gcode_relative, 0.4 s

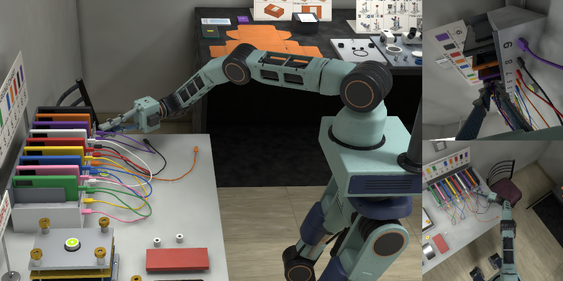R 713 -244 122, 79 61 0, 0 0 -100, 12. Base. Camera 532 1285 1041, -8 -84 -53, -100 7 4

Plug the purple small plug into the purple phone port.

G91 G1 X11.3 Y-0.2 Z1.6 A0.3 B0.5 C-0.1 S0.0
